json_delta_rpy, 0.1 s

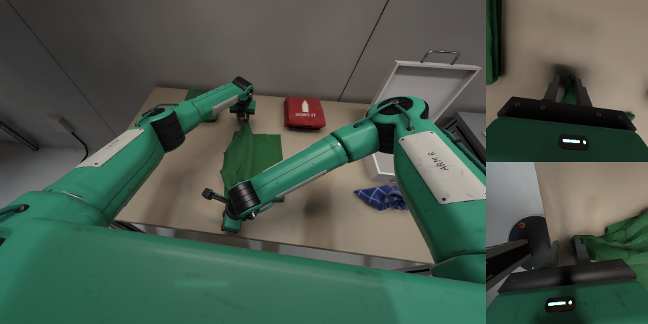R 323 96 833, 0 31 -95, 100 2 1, 31. L 825 106 831, 26 0 -97, 1 -100 0, 31. Base. Head 8 55. Camera 128 10 1473, 56 8 -82, 14 -99 0

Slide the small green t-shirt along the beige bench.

{"right": {"position": {"x": 0.0, "y": -0.5, "z": 13.1}, "rotation": {"roll": -1.3, "pitch": -0.9, "yaw": 2.6}, "grip": 0.31}, "left": {"position": {"x": 1.8, "y": 1.6, "z": 12.0}, "rotation": {"roll": 0.3, "pitch": 1.4, "yaw": 0.0}, "grip": 0.31}}
